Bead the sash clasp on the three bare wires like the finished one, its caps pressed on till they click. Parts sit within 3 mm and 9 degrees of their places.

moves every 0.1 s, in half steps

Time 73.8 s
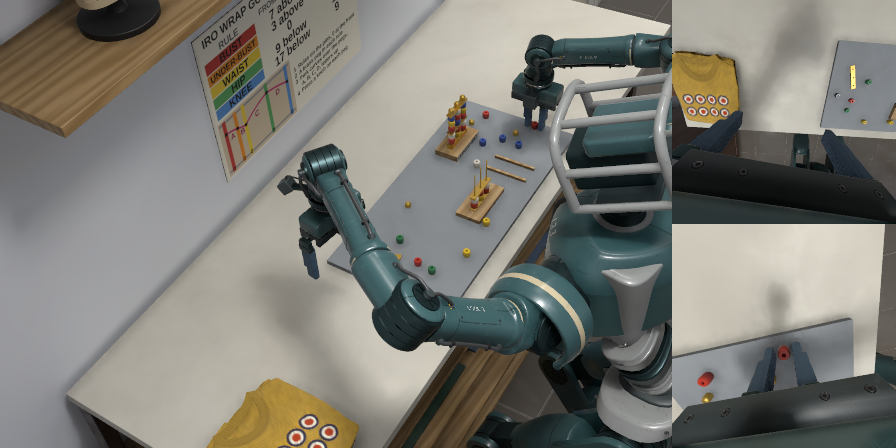C546 R581868672500600500583500445019e648800642 L468804522501600501568499574110e498763454

hold
hold
hold
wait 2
R496472495
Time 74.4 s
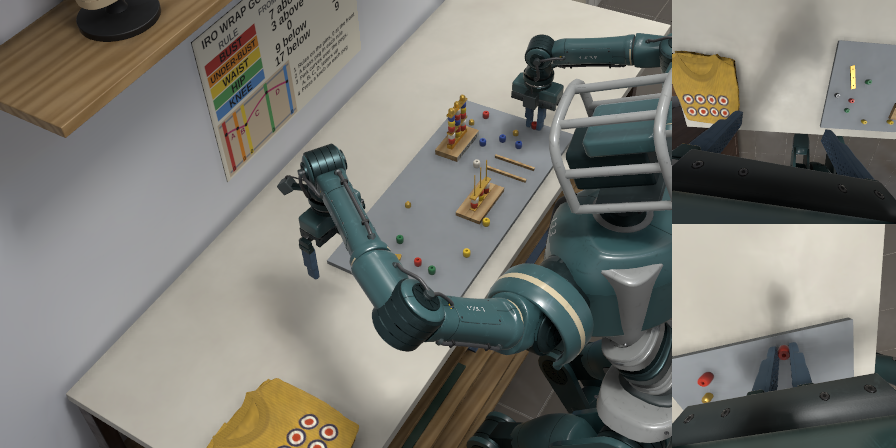C546 R581868672500600500583500445016e648800642 L468804522501600501568499574110e498763454

R492444486
R476430463
R463440440
R453446427e477466499
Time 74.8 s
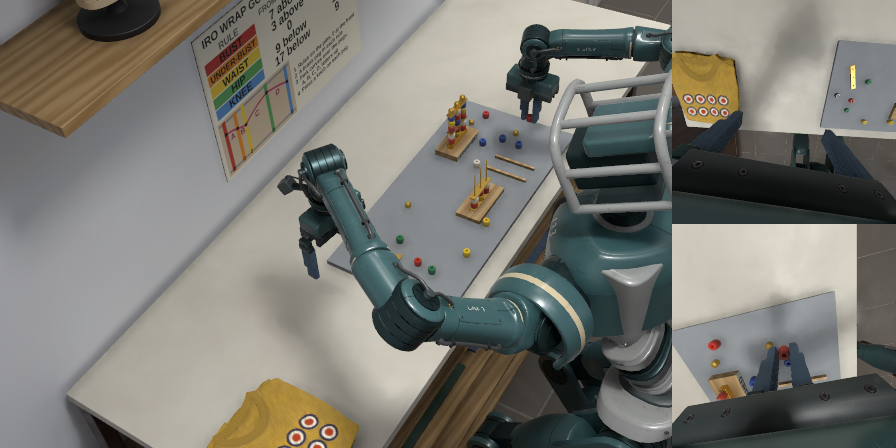C546 R575855663500600500583500445016e647796642 L468804522501600501568499574110e498763454

R451452423
R450456419
R450462419
R448462418
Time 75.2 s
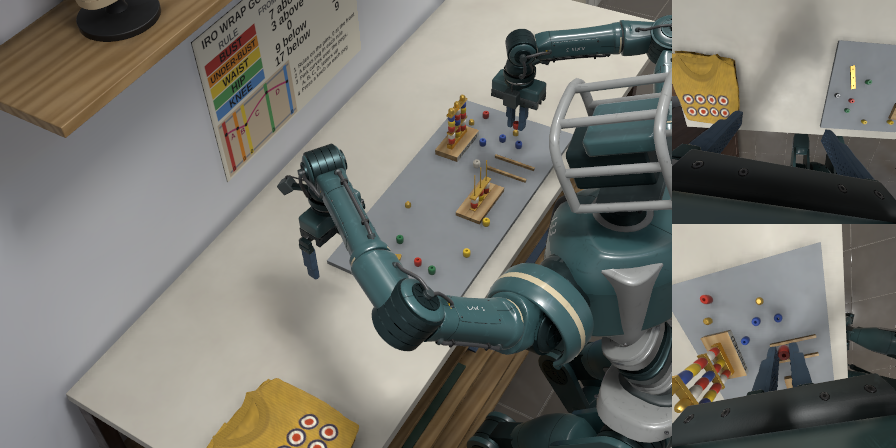C546 R564846647500600500583500445016e640790641 L468804522501600501568499574110e498763454

R447462416e450460492
R447464416
R448468418
R446470418
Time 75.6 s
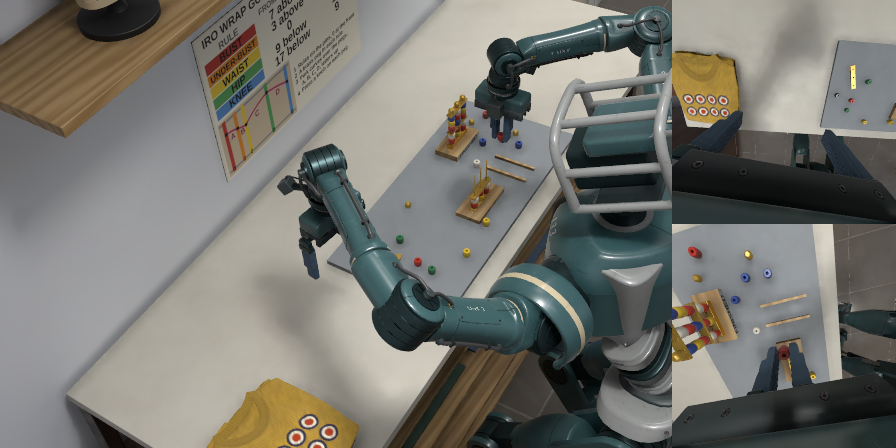C546 R553838630500600500583500445016e629782640 L468804522501600501568499574110e498763454

R449472421
R460482437e451472484
R471490454
R484496476
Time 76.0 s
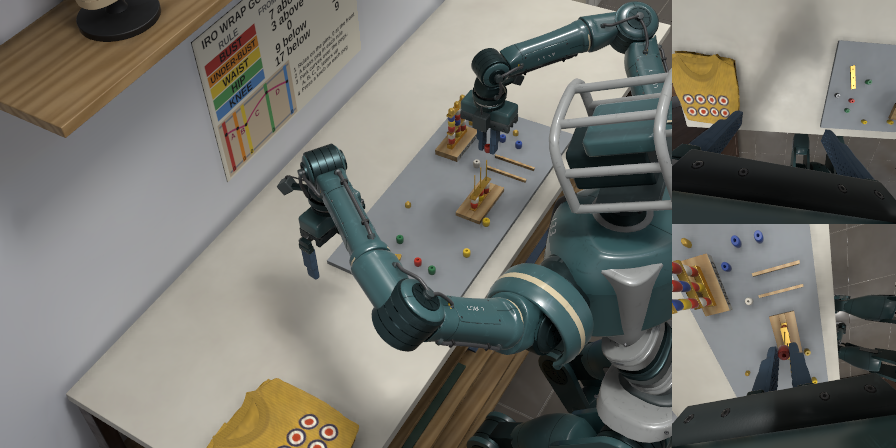C546 R545835618500600500583500445016e618776637 L468804522501600501568499574110e498763454

hold
hold
hold
hold
R501518502
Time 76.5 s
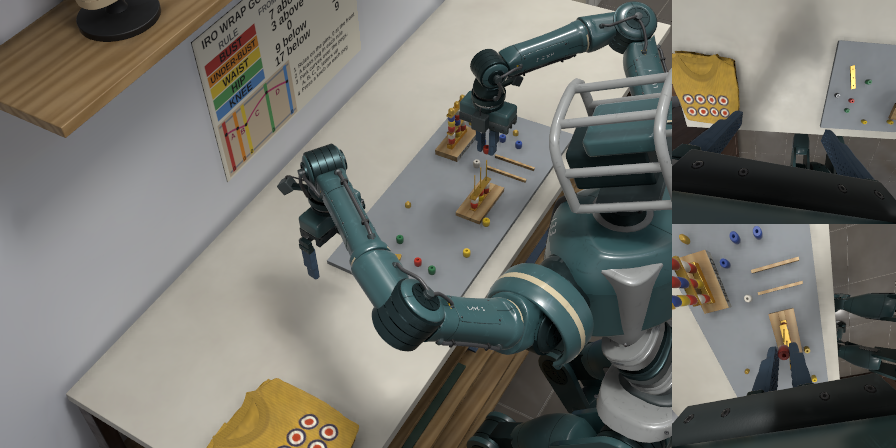C546 R545835617500600500583500445016e617776636 L468804522501600501568499574110e498763454

R501534502
R500538500
R500532500
R500538500
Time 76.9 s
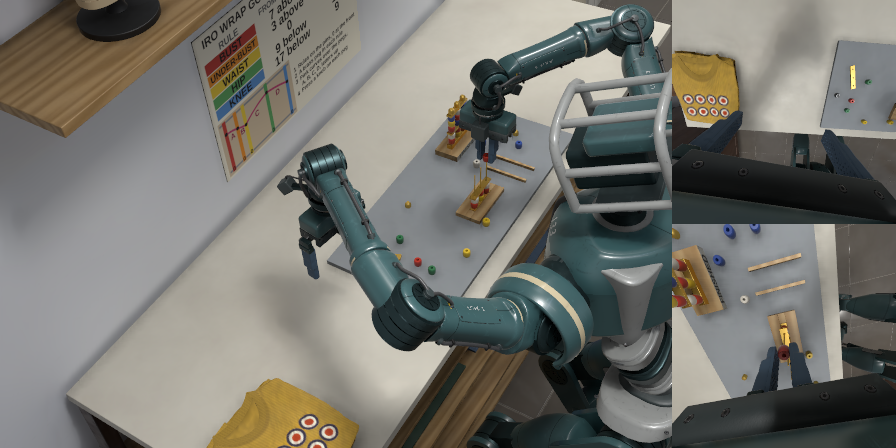C546 R545842617500600500583500445016e617779638 L468804522501600501568499574110e498763454

R502552499
R500558500
R500554500e491516505
R500538500e494508502
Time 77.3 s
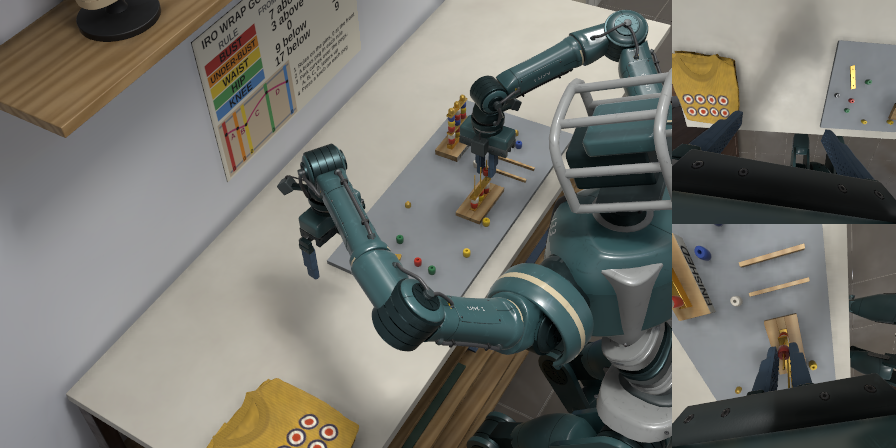C546 R545851617500600500583500445016e615783639 L468804522501600501568499574110e498763454

R500522500
R500510500
hold
hold
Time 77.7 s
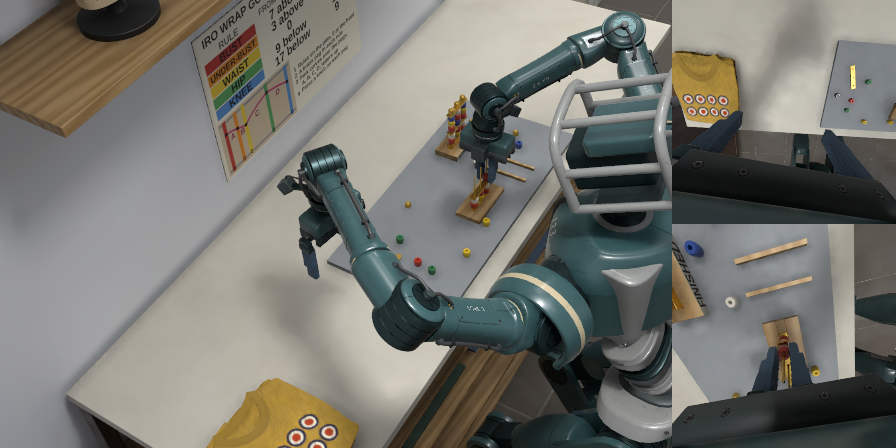C546 R545856617500600500583500445016e615784640 L468804522501600501568499574110e498763454

hold
R500500500500500500515
hold
hold
hold
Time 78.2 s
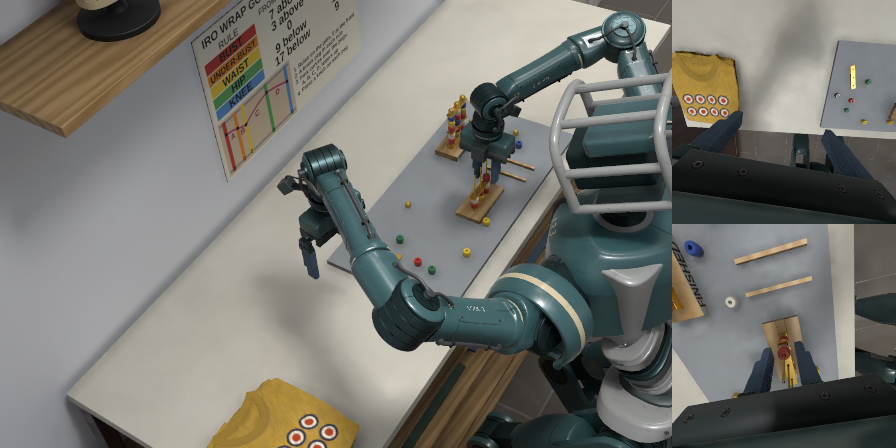C546 R545856617500600500583500445031e615784640 L468804522501600501568499574110e498763454

hold
hold
R500484500
R500456500
R504432505
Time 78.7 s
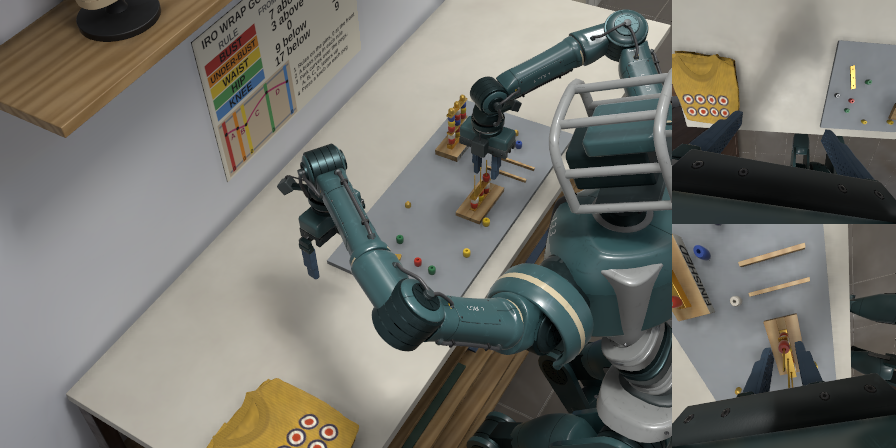C546 R545850617500600500583500445031e615782639 L468804522501600501568499574110e498763454

R511426515
R522450537
R538490562e550508508
R548524582
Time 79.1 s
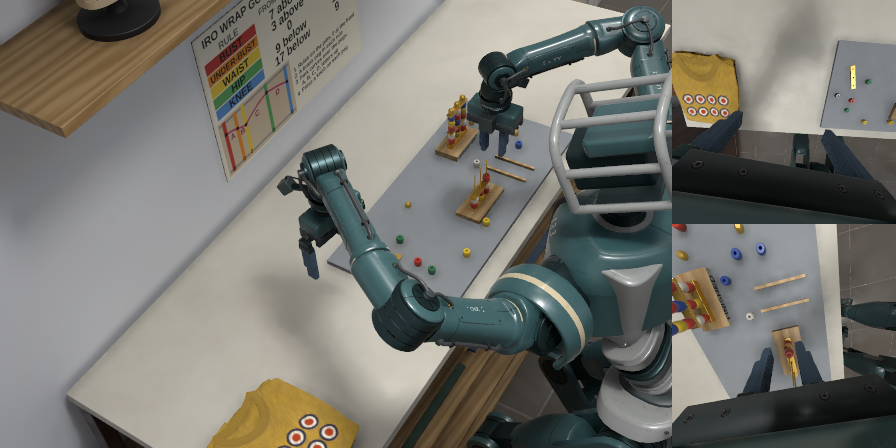C546 R551843627500600500583500445031e623781639 L468804522501600501568499574110e498763454

R551536585
R550540583
R548542582
R547546580e544530506
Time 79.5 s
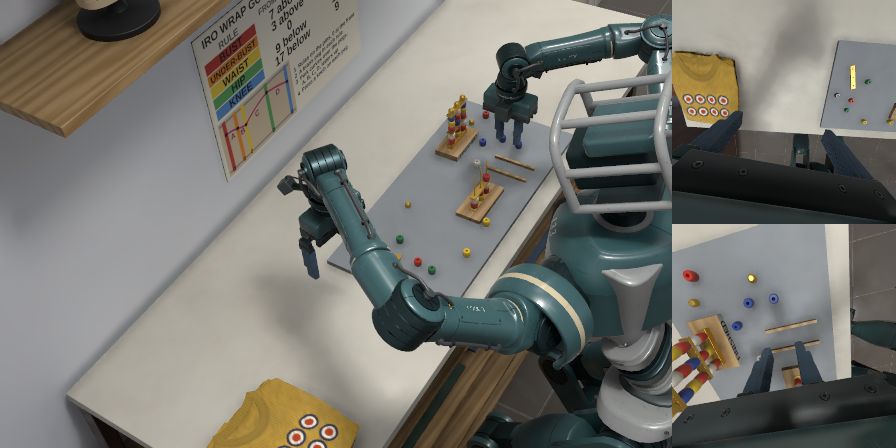C546 R562852644500600499583500445031e635789642 L468804522501600501568499574110e498763454

R546550576e539528503
R538548562
R525544542
R513530523
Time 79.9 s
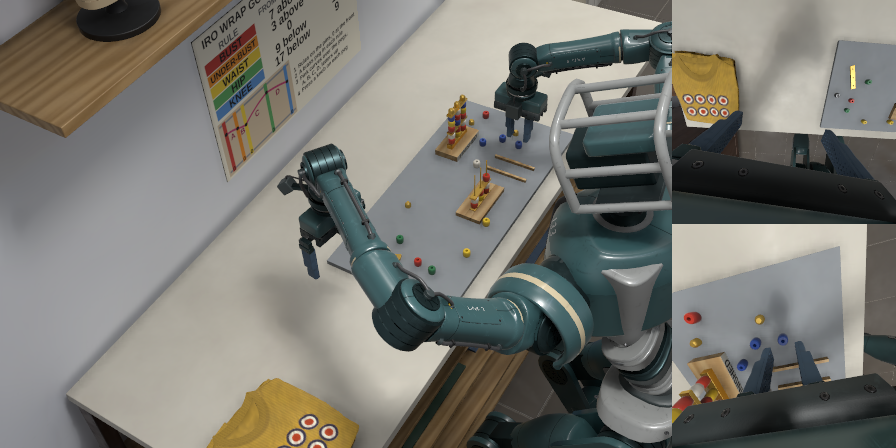C546 R569861655500600499583500445031e641794642 L468804522501600501568499574110e498763454

R505514509
hold
hold
hold
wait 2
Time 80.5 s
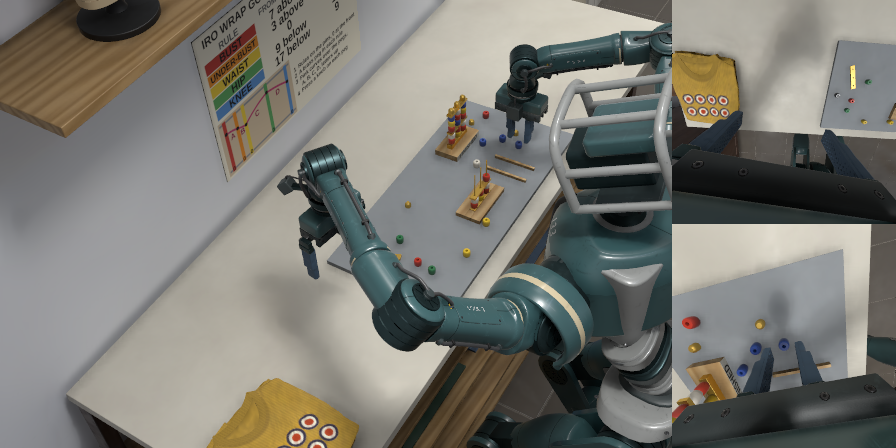C546 R569862656500600500583500445031e642795643 L468804522501600501568499574110e498763454

R500518500
R500534500
R500534500
R500520500
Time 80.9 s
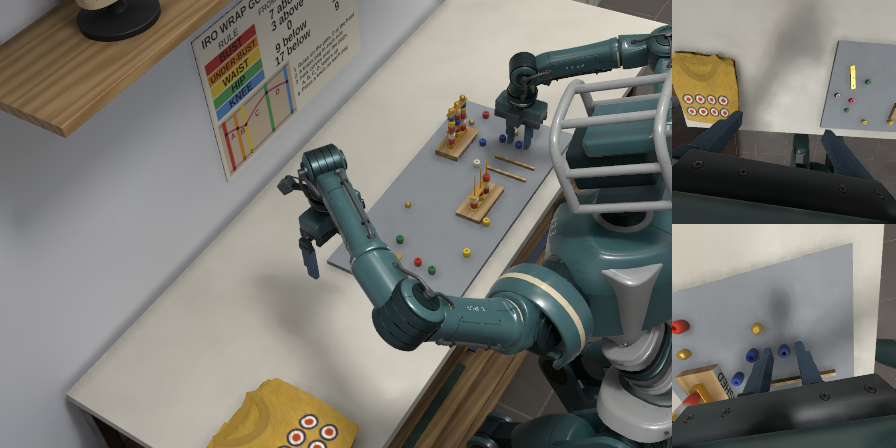C546 R569867656500600500583500445031e641797643 L468804522501600501568499574110e498763454

hold
R500502500
R500502500500500500469
hold
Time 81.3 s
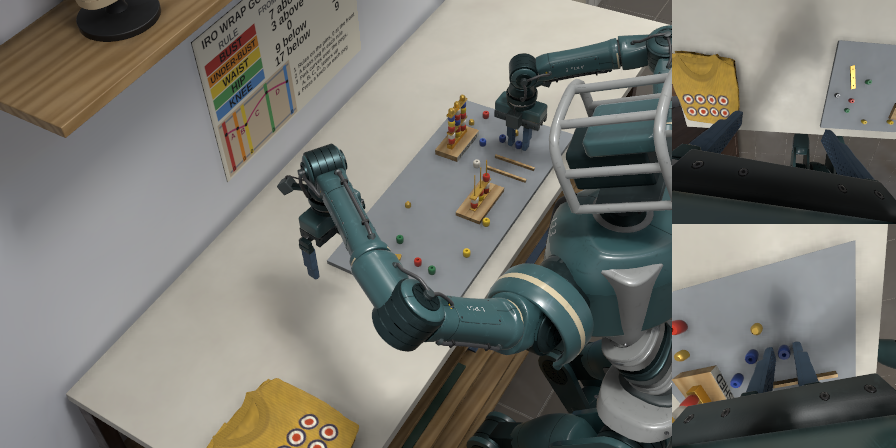C546 R569868656500600500583500445021e641797643 L468804522501600501568499574110e498763454

hold
hold
hold
hold
R499470498
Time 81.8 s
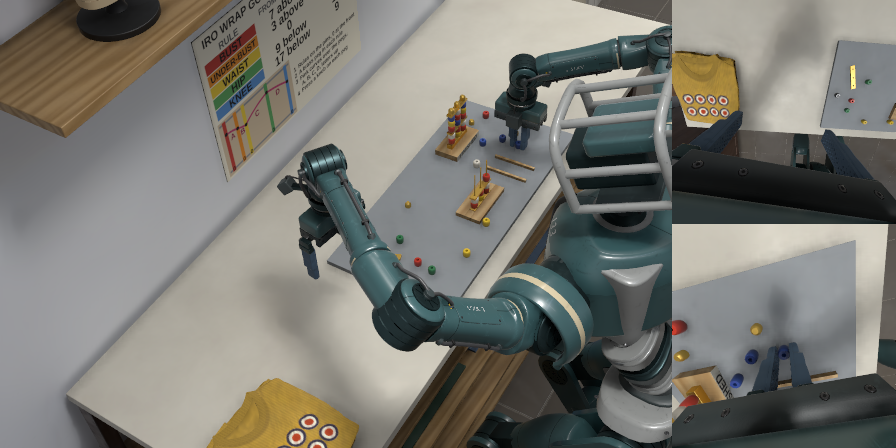C546 R569868656500600500583500445016e641797643 L468804522501600501568499574110e498763454

R496440493
R484420474e494468494
R471422452e479462494
R462430436e469458493
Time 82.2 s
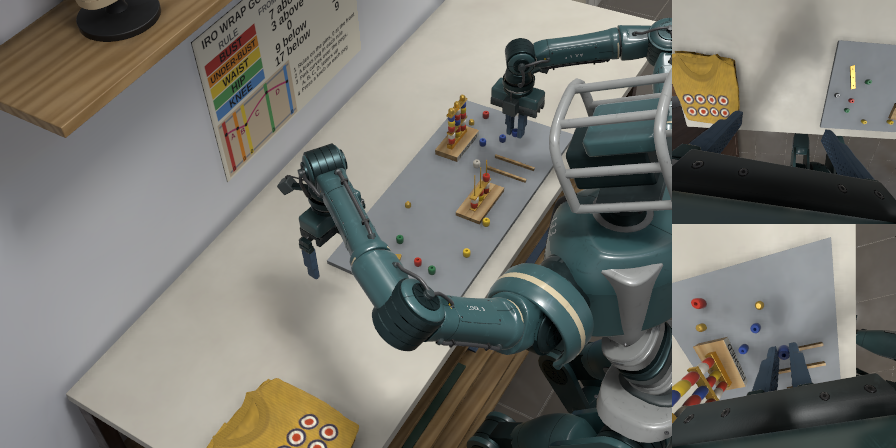C546 R565852649500600500583500445016e640792642 L468804522501600501568499574110e498763454

R457440427
R453448422
R450456419
R448460418
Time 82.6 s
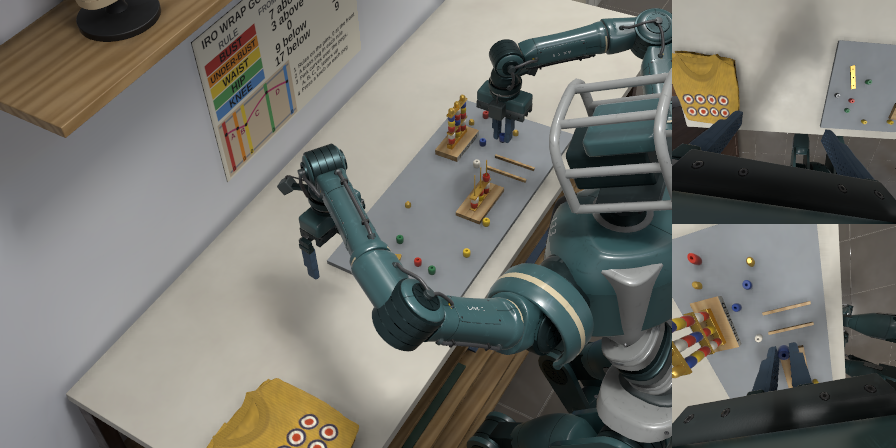C546 R555842633500600500583500445016e631784641 L468804522501600501568499574110e498763454

R447462416e438460483
R449468415e437460477
R452474418e439466477
R459484435e448478480
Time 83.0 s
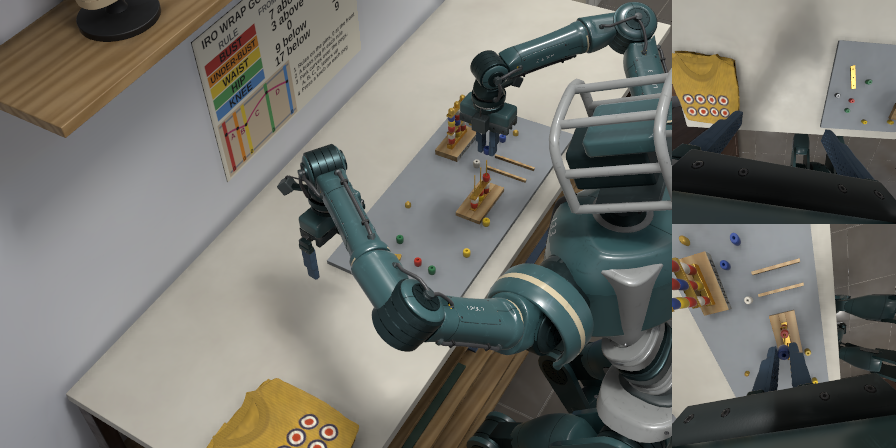C546 R544835616500600500583500445016e618776636 L468804522501600501568499574110e498763454

R470492455
R484498476
hold
hold
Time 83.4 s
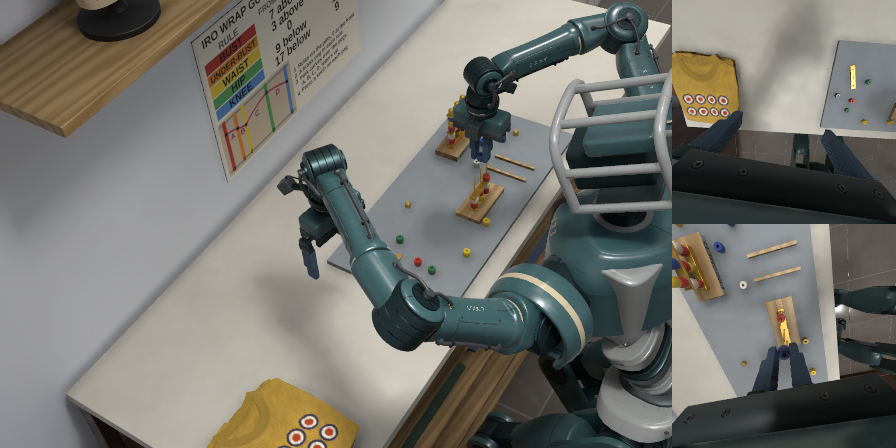C546 R541835612500600500583500445016e612774634 L468804522501600501568499574110e498763454

hold
hold
R500518500
R500534500
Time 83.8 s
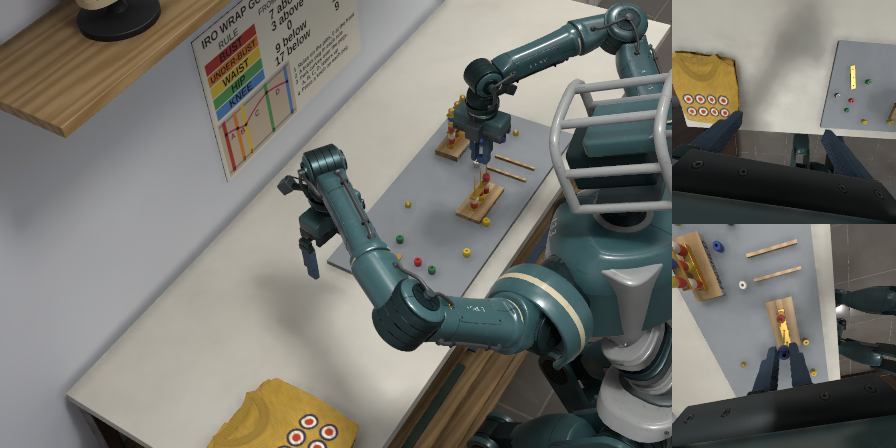C546 R541837612500600500583500445016e612775635 L468804522501600501568499574110e498763454

R500536500
R501530502
R500538500
R500552500
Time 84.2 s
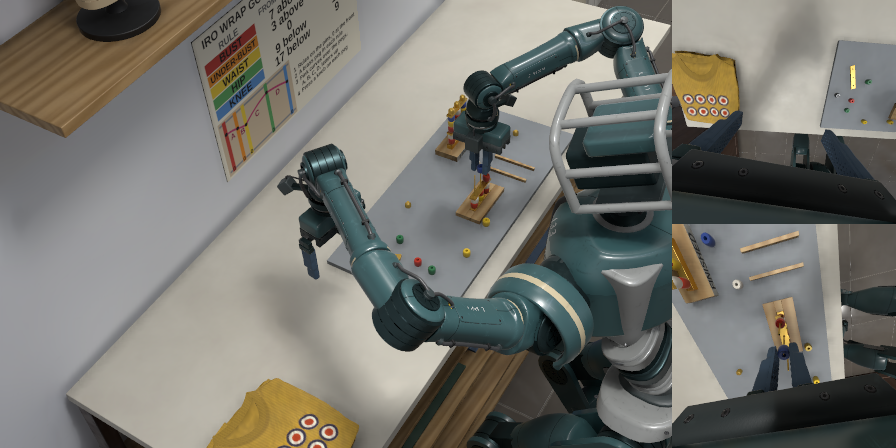C546 R541845612500600500583500445016e611778636 L468804522501600501568499574110e498763454

R500560500
R500556500e491514505
R500540500e492508502
R500522500
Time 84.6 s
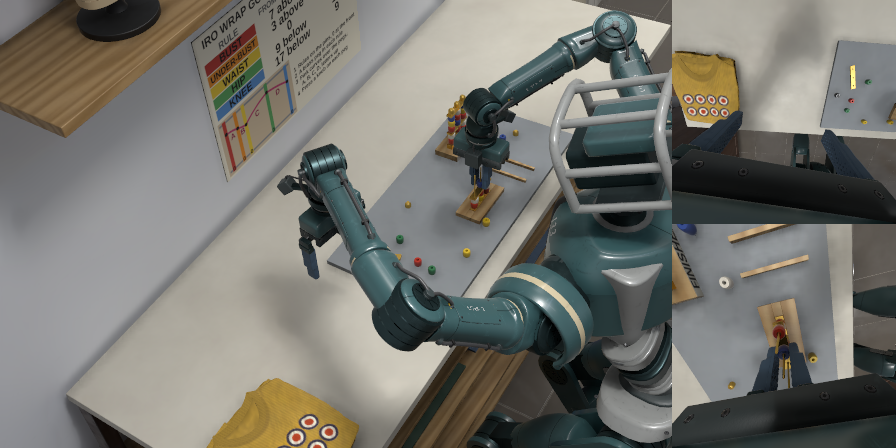C546 R541855612500600500583500445016e609781637 L468804522501600501568499574110e498763454

R500510500
hold
hold
R500500500500500500515
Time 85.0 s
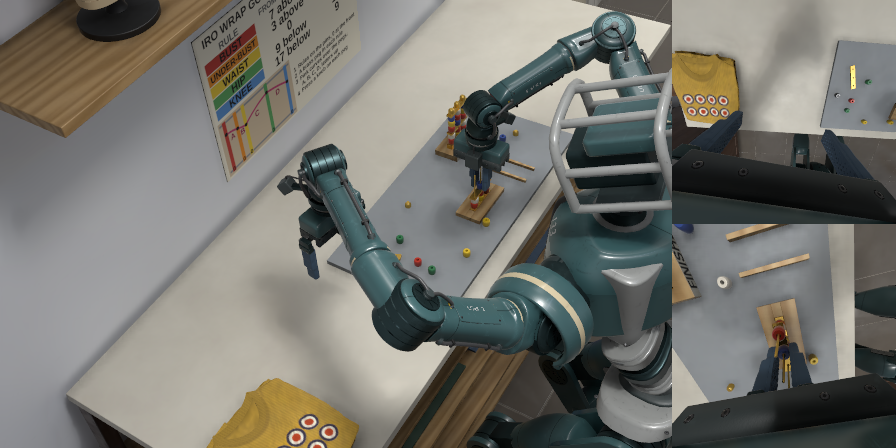C546 R541856612500600500583500445016e609782638 L468804522501600501568499574110e498763454

hold
hold
hold
R500494500
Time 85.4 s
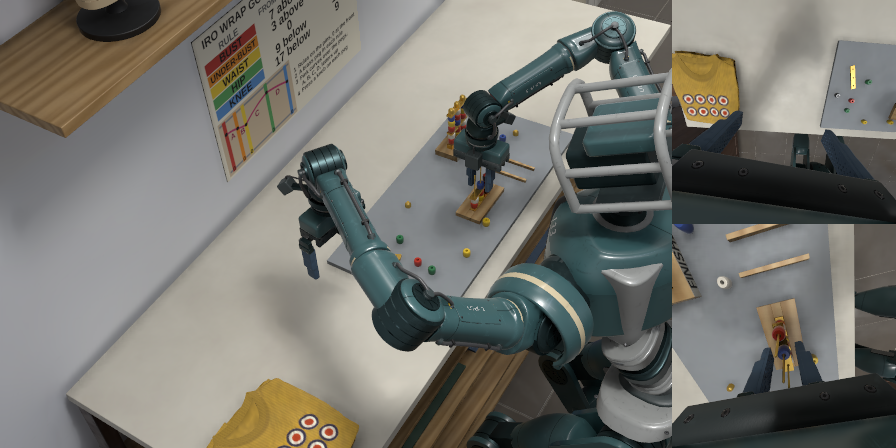C546 R541856612500600500583500445031e609782638 L468804522501600501568499574110e498763454

R500466500
R498436499
R490418488500496500500
R479420473500492500500
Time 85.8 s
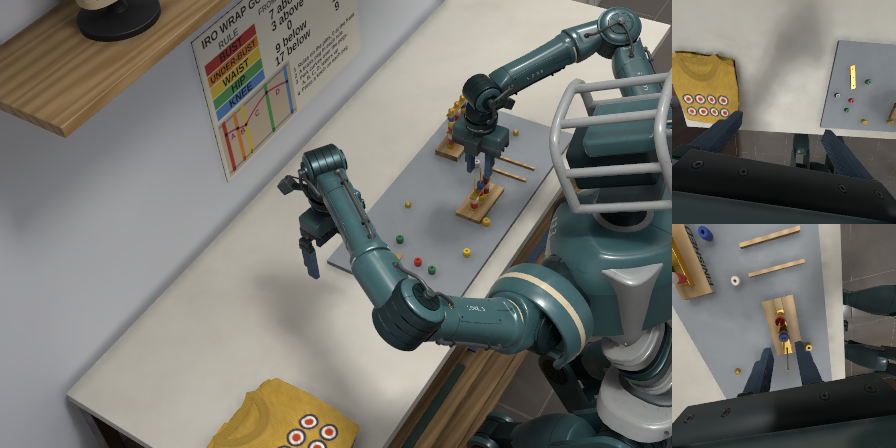C546 R540843610500600500584500446031e610778636 L468804522501600501568499574110e498763454

R457448448500484500500e451470469
R438480427500478500500
R427504418500476500500
R426512416500476500500
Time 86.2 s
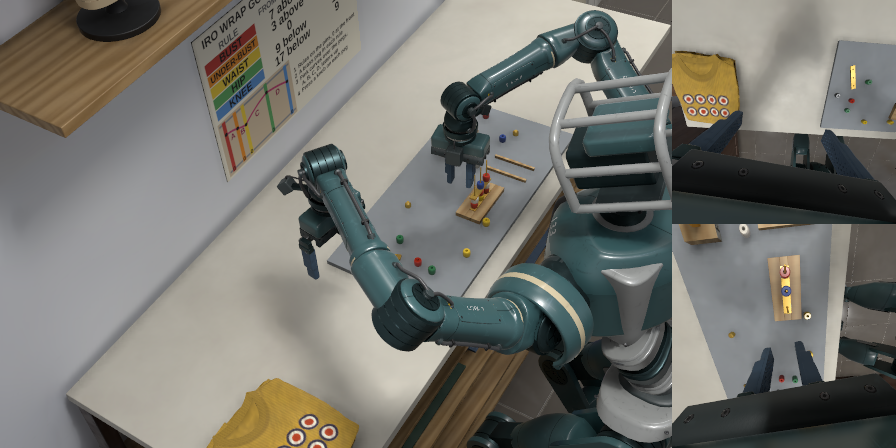C546 R527839596500600500591500459031e597774629 L468804522501600501568499574110e498763454

R429520419500476500500
R429528419500474500500e414514445
R432540420500474500500
R435548424500476500500
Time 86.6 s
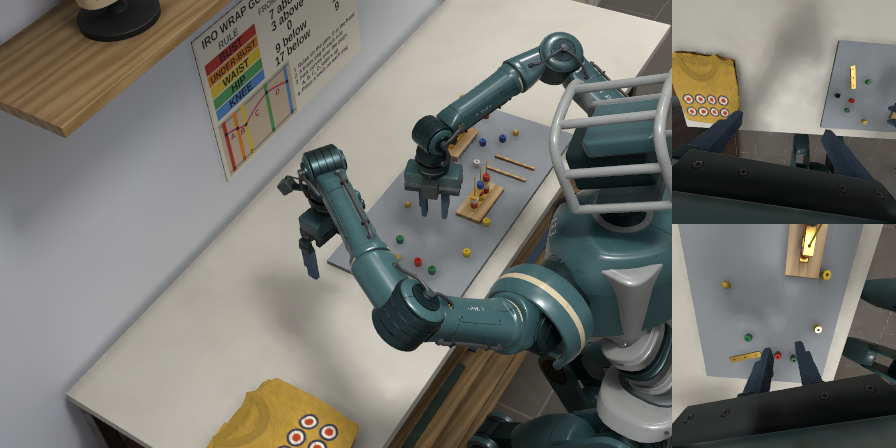C546 R513845579501600500597499477031e578777618 L468804522501600501568499574110e498763454

R444564433499476502500
R453574447499476502500
R471572467500480500500
R485554484500486500500
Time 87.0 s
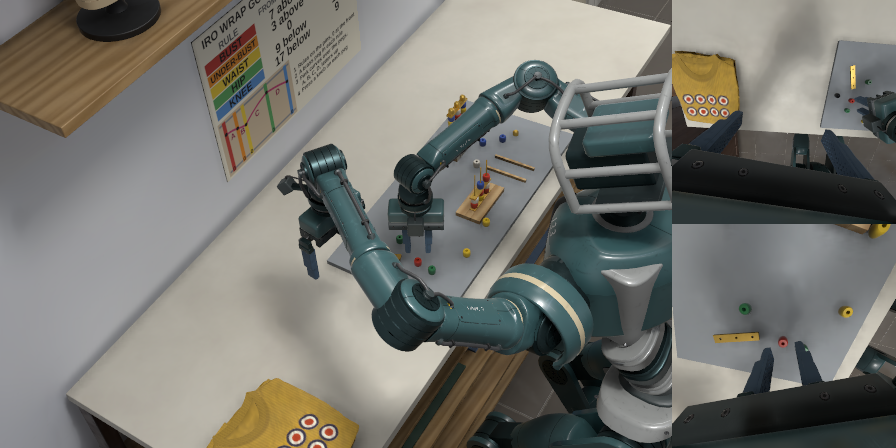C546 R504859569501600500600499492031e566787609 L468804522501600501568499574110e498763454

R494530495
hold
R500502500
hold
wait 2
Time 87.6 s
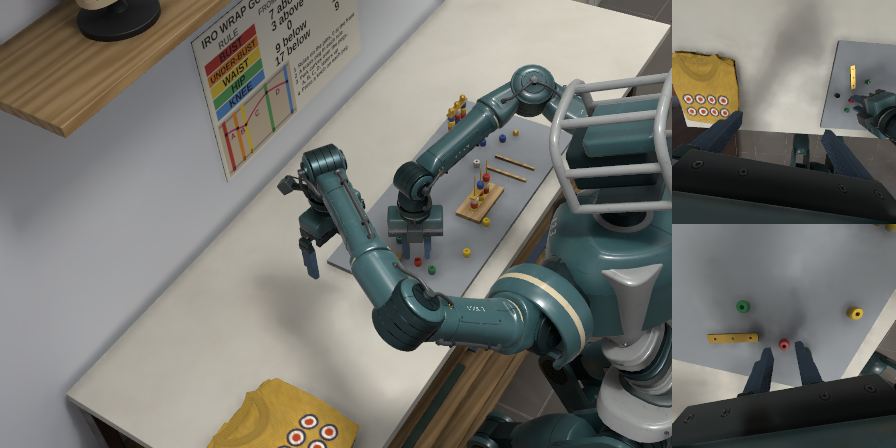C546 R504862569500600500600500493031e565789609 L468804522501600501568499574110e498763454

R501516502
R501534502
R500534500
R501520498
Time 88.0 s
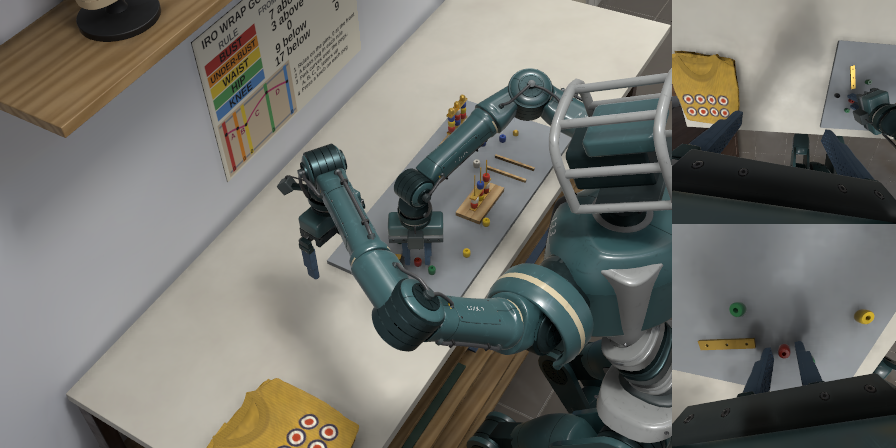C546 R504867569500600500600500493031e564792609 L468804522501600501568499574110e498763454

hold
R500502500
hold
R500500500500500500469
R500500500
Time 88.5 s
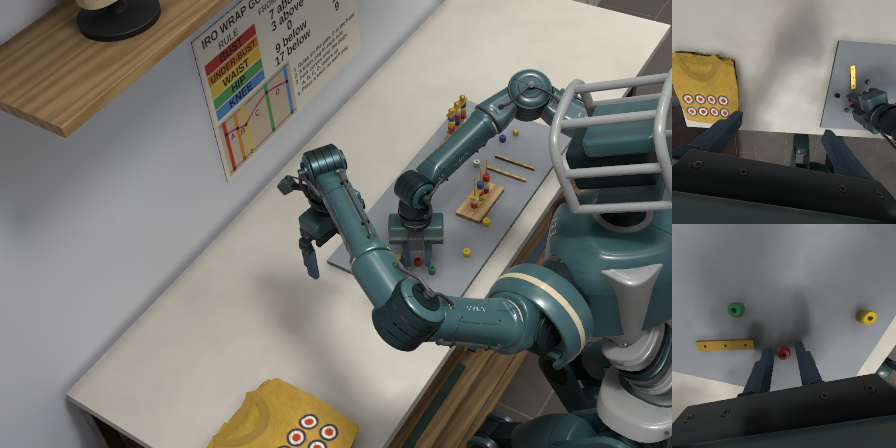C546 R504868569500600500600500493029e564792609 L468804522501600501568499574110e498763454

hold
hold
hold
hold
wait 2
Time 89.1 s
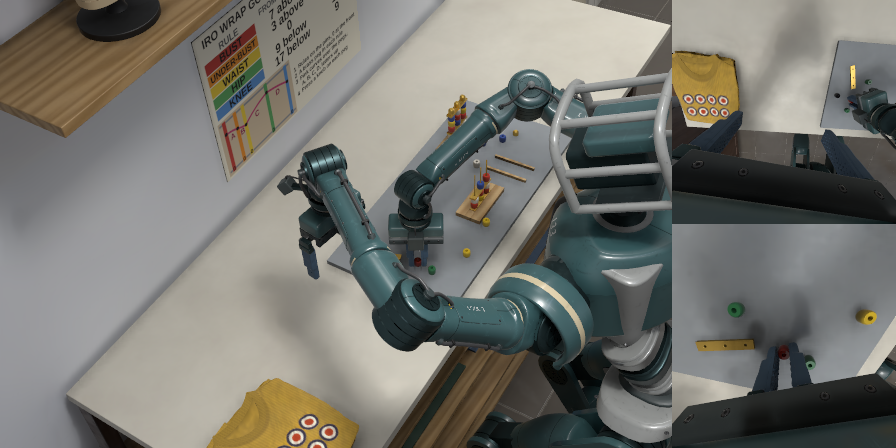C546 R504868569500600500600500493016e564792609 L468804522501600501568499574110e498763454

R503472503500502500500
R507446508500506500500e518462505
R523430527500514500500
R541434546500522500500
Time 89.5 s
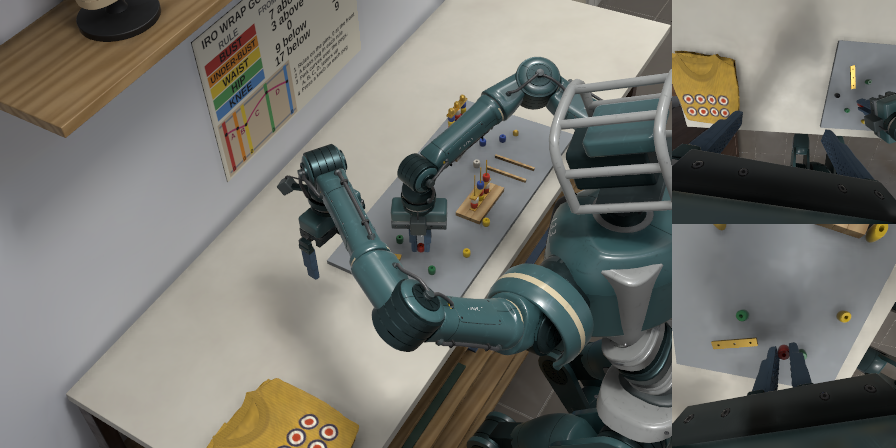C546 R507857573500600500599500487016e567786611 L468804521501600501568499574110e498763454

R552438560500526500500
R557446562500526500500
R557450564500526500500
R560454565499526498500
